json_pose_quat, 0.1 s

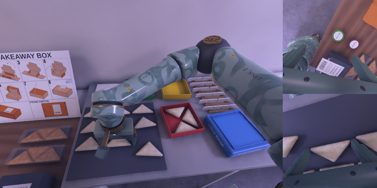R 396 -19 24, -1 1 -100, 28 96 1, 97. L 285 429 155, -1 -1 -100, 100 0 -1, 110. Base. Head -21 46. Camera 187 -28 471, 66 -25 -71, -35 -94 0
{"right": {"position": [0.396, -0.019, 0.024], "rotation": [0.005, -0.142, -0.990, -0.003], "gripper": 0.097}, "left": {"position": [0.285, 0.429, 0.155], "rotation": [0.001, -0.708, -0.706, 0.005], "gripper": 0.110}, "base": [0.000, 0.000, 0.000], "head": [-0.358, 0.795]}

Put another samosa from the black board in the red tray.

{"right": {"position": [0.395, -0.019, 0.023]}, "head": [-0.355, 0.795]}
